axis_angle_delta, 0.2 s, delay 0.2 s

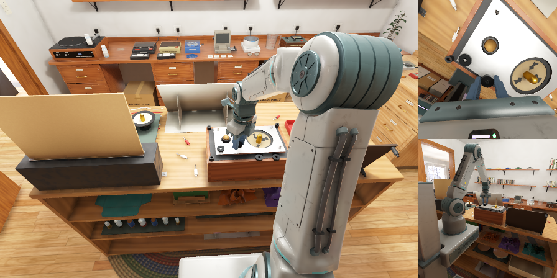R 516 7 189, 1 0 -100, 67 -74 1, 29. Base. Head -3 45. Camera -6 148 736, 71 -4 -70, -5 -100 0

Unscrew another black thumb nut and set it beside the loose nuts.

position: -3.1 -1.7 -0.4; rotation: 0.01 0.00 -1.00 38.8; gripper: 0.0
base: 0.0 0.0 0.0
